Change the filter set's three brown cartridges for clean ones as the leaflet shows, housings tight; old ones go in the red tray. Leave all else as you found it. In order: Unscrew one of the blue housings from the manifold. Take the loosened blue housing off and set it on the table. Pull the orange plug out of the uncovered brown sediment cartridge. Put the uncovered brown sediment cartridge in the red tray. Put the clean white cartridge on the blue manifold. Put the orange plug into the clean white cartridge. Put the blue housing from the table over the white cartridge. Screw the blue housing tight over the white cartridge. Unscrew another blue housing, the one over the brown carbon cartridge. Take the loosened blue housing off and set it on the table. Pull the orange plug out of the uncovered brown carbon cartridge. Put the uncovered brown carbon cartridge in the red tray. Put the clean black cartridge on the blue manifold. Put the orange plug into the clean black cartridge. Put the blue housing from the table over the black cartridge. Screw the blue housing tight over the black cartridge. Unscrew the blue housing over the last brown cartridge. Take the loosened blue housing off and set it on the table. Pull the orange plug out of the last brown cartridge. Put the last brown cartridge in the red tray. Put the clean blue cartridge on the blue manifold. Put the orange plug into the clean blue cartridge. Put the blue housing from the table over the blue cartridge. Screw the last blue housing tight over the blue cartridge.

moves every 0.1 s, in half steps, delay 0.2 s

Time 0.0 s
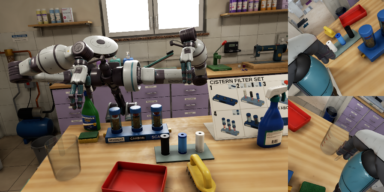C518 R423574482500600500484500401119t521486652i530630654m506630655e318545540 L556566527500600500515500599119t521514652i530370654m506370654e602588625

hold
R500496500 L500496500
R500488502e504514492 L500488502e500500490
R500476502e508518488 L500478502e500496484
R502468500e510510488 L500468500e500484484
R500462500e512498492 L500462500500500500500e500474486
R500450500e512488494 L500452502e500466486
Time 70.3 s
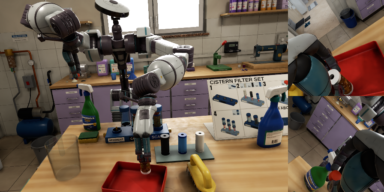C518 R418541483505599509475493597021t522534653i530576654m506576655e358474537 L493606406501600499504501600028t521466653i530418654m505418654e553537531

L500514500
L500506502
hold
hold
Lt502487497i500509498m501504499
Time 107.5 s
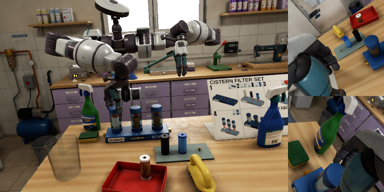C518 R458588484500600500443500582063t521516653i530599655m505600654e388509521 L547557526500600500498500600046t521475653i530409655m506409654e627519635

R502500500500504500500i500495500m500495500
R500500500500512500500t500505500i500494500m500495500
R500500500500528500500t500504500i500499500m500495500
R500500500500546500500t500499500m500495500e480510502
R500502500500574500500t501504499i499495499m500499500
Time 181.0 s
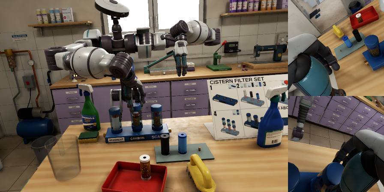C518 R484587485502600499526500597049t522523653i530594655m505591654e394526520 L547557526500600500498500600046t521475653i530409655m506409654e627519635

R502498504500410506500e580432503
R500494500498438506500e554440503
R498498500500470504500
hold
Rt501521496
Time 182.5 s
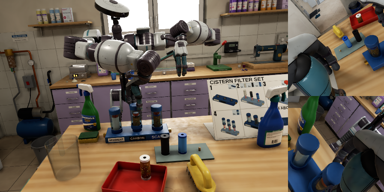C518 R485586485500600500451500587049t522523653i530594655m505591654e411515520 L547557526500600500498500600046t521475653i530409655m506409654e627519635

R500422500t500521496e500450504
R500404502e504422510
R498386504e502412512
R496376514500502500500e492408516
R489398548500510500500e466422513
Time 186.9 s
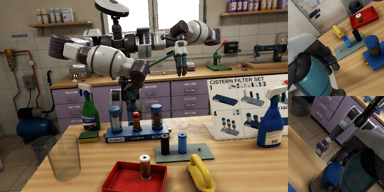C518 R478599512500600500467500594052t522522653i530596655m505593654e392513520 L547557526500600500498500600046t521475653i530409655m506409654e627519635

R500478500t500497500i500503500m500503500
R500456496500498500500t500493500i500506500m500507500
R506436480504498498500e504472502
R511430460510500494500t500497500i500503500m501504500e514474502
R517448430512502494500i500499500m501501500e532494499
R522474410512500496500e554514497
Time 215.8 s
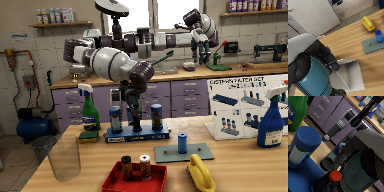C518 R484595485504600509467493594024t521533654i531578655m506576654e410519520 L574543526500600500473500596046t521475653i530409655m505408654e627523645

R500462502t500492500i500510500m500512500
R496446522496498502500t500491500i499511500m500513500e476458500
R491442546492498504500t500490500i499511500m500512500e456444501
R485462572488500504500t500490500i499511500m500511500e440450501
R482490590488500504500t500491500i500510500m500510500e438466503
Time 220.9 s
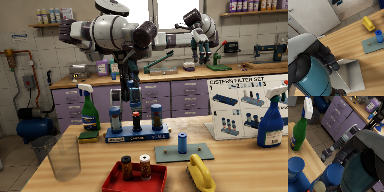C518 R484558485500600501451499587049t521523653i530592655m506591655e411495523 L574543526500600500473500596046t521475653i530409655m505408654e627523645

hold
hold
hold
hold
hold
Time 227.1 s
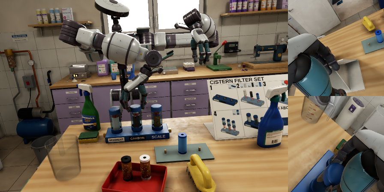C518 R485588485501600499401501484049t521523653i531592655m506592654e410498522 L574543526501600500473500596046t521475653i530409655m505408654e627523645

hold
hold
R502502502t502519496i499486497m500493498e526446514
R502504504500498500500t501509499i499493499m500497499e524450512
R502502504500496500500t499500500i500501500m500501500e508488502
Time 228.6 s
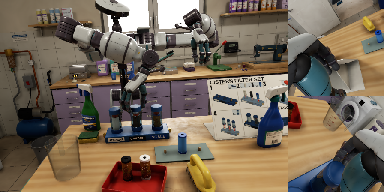C518 R485589486499600501423500436064t521516653i530601655m506599654e403492523 L574543526500600500473500596046t521475653i530409655m505408654e627523645

R498496502500392496500e390488516
R498498502500392496500e390494520
R498498500502394496500
R498496498502406496500e414506519
R496502500502418496500e436500517
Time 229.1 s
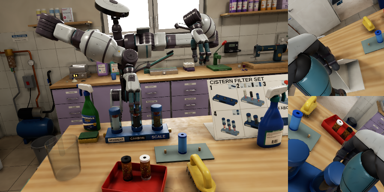C518 R485589486498600500511500401063t521517653i530600655m506599654e378487527 L574543526500600500473500596046t521475653i530409655m505408654e627523645

R498500498502426496500
R500496498502438496500e476492510
R500498498502450496500
R498498496502454496500
R496502498502454496500e488520498
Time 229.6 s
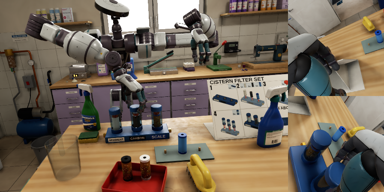C518 R484589486498600500575501434063t521517653i530600655m506600654e364486531 L574542526500600500473500596046t521475653i530409655m505408654e627523645

R498500496502454498500e482534496
R500498496500452498500
R502500498502450498500
R500500498502450498500e486588488
R498500498502444500500
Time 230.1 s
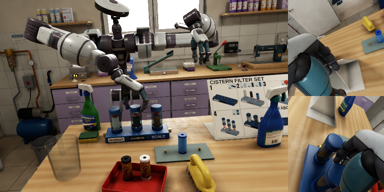C518 R484588486499600499596500471063t521517653i530600655m506600654e360493530 L574542526500600500473500596046t521475653i530409655m505408654e627523645

R500498498502434500500e520578484
R502502500502424500500
R502500498502414500500e566560477
R502500496502402502500
R502498498500396502500e612526474
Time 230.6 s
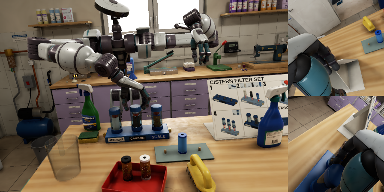C518 R484588486500600499596500527063t521517653i530600655m506600654e362515526 L574542526501600500473500596046t521475653i530409655m505408654e627523645

R502504500500394502500
R502498498500392504500e626500484
R502500500500392506500e628490488
R504496498500400506500
R502500500500414506500e588486500
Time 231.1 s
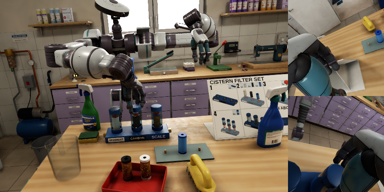C518 R484589485502600500535500594063t521517653i530599655m506600654e388523521 L574543526501600500473500596046t521475653i530409655m505408654e627523645

R500500500500442504500
R498498498498474504500
hold
hold
hold
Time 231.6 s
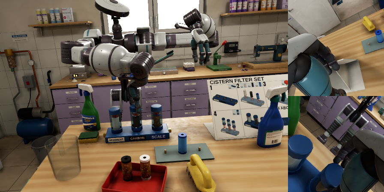C518 R485588485501600501473499596063t521517653i530599655m506600654e406520520 L574543526500600500473500596046t521475653i530409655m505408654e627523645

Rt500504500i500496500m500496500
Rt500505500i500495500m500495500
R500500500500504502500t500505500i500495500m500495500
R500500500500512502500t500499500i500494500m500495500
R500500500500528500500t500499500i500494500m500495500
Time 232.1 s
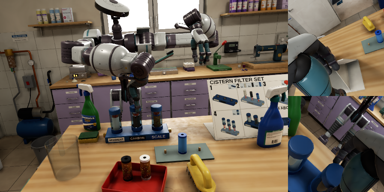C518 R485588485500600500473500596057t522519653i530596655m506596654e406520520 L574543526500600500473500596046t521475653i530409655m505408654e627523645

R498500500498546500500i500499500m500495500e460504499
R496500500498572500500m500495500
R498500500500594498500t501506499i500495499m500499500e406506502
R496502500500604498500t501516498i500489498m500497499
R496500500500606498500t502524496i499484497m500495498e380496514
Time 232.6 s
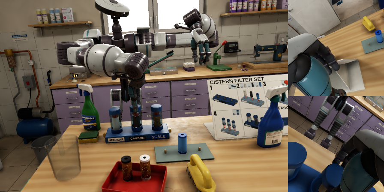C518 R485588485498600499506501600053t521518654i530593655m506590655e399521520 L574543526500600500473500596046t521475653i530409655m505408654e627523645

R498500502500608496500t503524496i499483497m501493498
R498500502500606496500t504524496i499482497m501492498e382476526
R498500502500598496500i500482496
R496500504498590496500e420446525
R496500504498580496500
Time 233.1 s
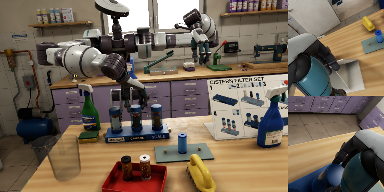C518 R484588485498600500585502552049t520521653i530591655m506590654e371519524 L574543526500600500473500596046t521475653i530409655m505408654e627523645

R496500504498566496500e466426519
R496500506500558498500
R498500506500556500500
R498500506498552500500
R496500506498548500500t507524495m500491497
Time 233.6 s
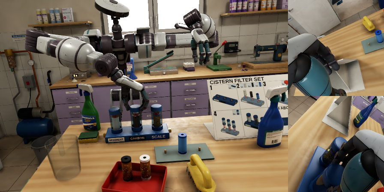C518 R485588485499600500599501486049t519522653i531591655m506590655e359501529 L574543526500600500473500596046t521475653i530409655m505408654e627523645

R496500506500544500500e524434512
R496502506500544500500e508480504
R498502508500546500500e492522496
R498502508498556502500e482562488
R500502508498570502500e488586482
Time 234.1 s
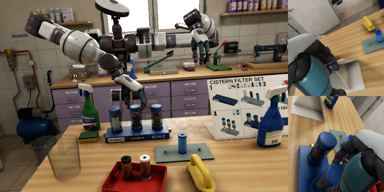C518 R485588485500600501584500446048t520522653i531592655m505590654e364484531 L574543526500600500473500596046t521475653i530409655m505408654e627523645

R500500508498580502500t505522496i499479496e516566480
R502500508498590502500e550524479
R504502508498598502500e580502477
R504500506498602502500e598500476
R504500506500604504500
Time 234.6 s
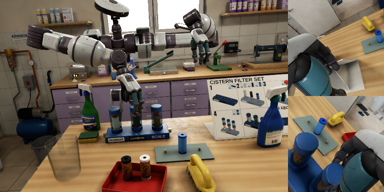C518 R484588485501600500533500406048t523523653i531593655m505591654e365498527 L573543526501600500473500596046t521475653i530409655m505408654e627523645

R504500504500606504500e612514480
R504500504500606504500e616504486
R504500504500606506500e610508490
R504500504500606506500e598526492
R504500504502604504500t501523496e596496502
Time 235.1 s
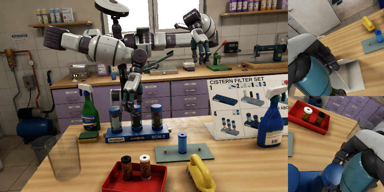C518 R484589485502600500435501424048t523522653i531592655m505590654e395501521 L574543526501600500473500596046t521475653i530409655m505408654e627523645

R504500502502602504500e596462512
R504500502500592504500e578470513
R504500502500574502500e560468513
R502498502502542502500e540470511
hold
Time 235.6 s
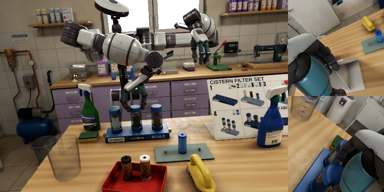C518 R484589485500600499400500503048t522522653i531592655m505590654e415496523 L574543526501600500473500596046t521475653i530409655m505408654e627523645

hold
hold
Rt501516497i499486497m501494498
R504500500t500505500i500496500m500498500e496512498
R504500500500496500500t500499500i500501500m500501500e492522494
R502500500500494500500e490522494
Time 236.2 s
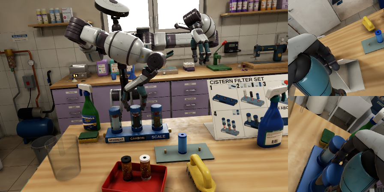C518 R484589485500600500401500515049t522522653i531592655m505590654e417495524 L574543526500600500473500596046t521475653i530409655m505408654e627523645

R502500500500484502500t500499500m500500499e488516496
R502500500500468502500t500499500i500500499m500501500
R502500502500436500500t500497500i500502500m500503500
R502498502500408498500t499494500i500506500m500508500
R498500502500396498500t499496500i499506500m501508500
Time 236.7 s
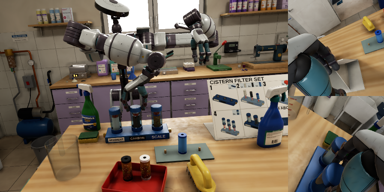C518 R485589485499600500400499502053t523520653i531595655m505592654e414498523 L574543526500600500473500596046t521475653i530409655m505408654e627523645

R498500502500394498500t499499500
R498502502500394498500i499500500m500501500
R498500502500394498500i500498500m500499500e404472510
R498500502500394498500
R498498502500392498500m500499500e390486516
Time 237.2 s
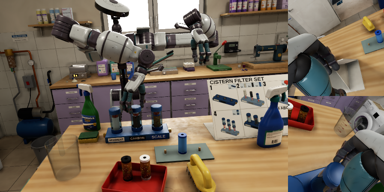C518 R485589485499600500445500417064t522516653i530601655m506601655e394489524 L574543526500600500473500596046t521475653i530409655m505408654e627523645

R496502502502392496500e390498518
R496500500502396496500e392498522
R496500498502406496500
R498498498502416496500e434496519
R498502500504426496500
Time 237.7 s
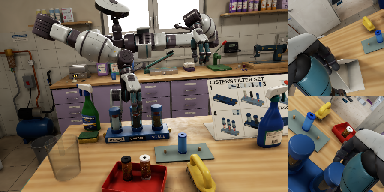C518 R485589486498600500530500404063t521516653i530600655m506600655e373487528 L574543526500600500473500596046t521475653i530409655m505408654e627523645

R498498498504440496500
R500500498504450496500e486494506
R500500496502454496500
R500498496502456496500e478536496
R500500498502454498500e462584491
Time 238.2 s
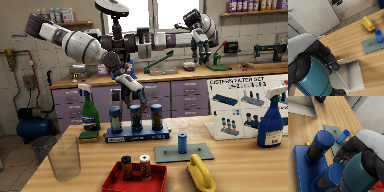C518 R484589486498600499581501441063t521516653i530600655m506600655e364485531 L574543526500600500473500596046t521475653i530409655m505408654e627523645

R498502498502450498500e462622487
R498500496504448498500e472632488
R498502498504448500500e488622490
R500502500502444500500
R502500500502432500500
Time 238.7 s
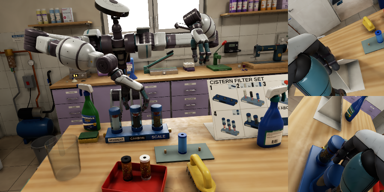C518 R484588486500600499598500482063t521516653i530600655m506600655e357506529 L574542526500600500473500596046t521475653i530409655m505408654e627523645

R502500498502424500500e554556483
R500502498502412502500
R502502498502400502500e602528474
R504504498504394502500
R504500498502394504500e626498476
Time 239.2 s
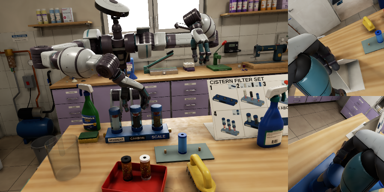C518 R484588485500600498589501545063t521516653i530599655m506600655e366525526 L574542526501600500473501596046t521475653i530409655m505408654e627523645

R504500500502394504500e628476482
R502498500500394504500
R502496500500402506500e606478496
R502500502500418506500e586472499
R502498500500448506500
